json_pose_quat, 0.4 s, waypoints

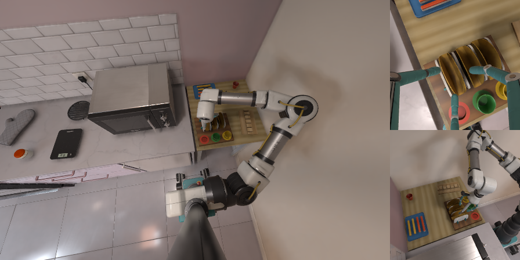R 481 -160 1027, 33 -17 -93, -78 -60 -17, 65, tips 0 -39 199, 34 20 200, -34 19 199. Base. Camera 90 -16 1814, 38 -6 -92, -16 -99 0
{"arm": {"position": [0.481, -0.160, 1.027], "rotation": [0.001, -0.874, 0.449, -0.187], "gripper": 0.065, "thumb": [0.000, -0.039, 0.199], "index": [0.034, 0.020, 0.200], "middle": [-0.034, 0.019, 0.199]}, "base": [0.000, 0.000, 0.000]}

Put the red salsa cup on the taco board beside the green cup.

{"arm": {"position": [0.586, -0.262, 1.024], "rotation": [-0.008, -0.851, 0.484, -0.203], "gripper": 0.066, "thumb": [0.000, -0.040, 0.199]}}
